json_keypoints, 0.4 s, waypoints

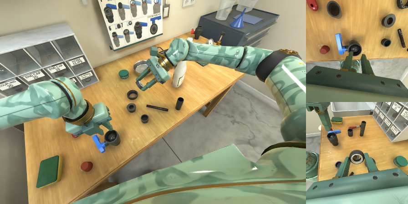R 485 -80 174, -1 79 -61, 95 20 24, 44. L 333 99 136, 0 -15 -99, 15 -98 14, 25. Base. Head -17 54. Camera 130 -23 532, 56 -17 -81, -30 -96 0
{"right": {"points": [486.0, -175.1, 247.2, 454.8, -86.5, 166.0, 515.2, -73.9, 181.5]}, "left": {"points": [332.5, 116.1, 254.7, 336.0, 76.5, 139.2, 329.4, 120.9, 132.7]}, "base": [0.0, 0.0, 0.000], "head": [-0.301, 0.949]}

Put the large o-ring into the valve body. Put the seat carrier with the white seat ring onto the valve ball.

{"right": {"points": [484.1, -146.0, 274.6, 444.2, -34.7, 237.8, 504.2, -34.7, 224.1]}, "left": {"points": [363.6, 203.4, 287.0, 379.1, 99.9, 218.7, 352.1, 147.5, 175.8]}, "base": [-0.1, 0.3, 0.000]}
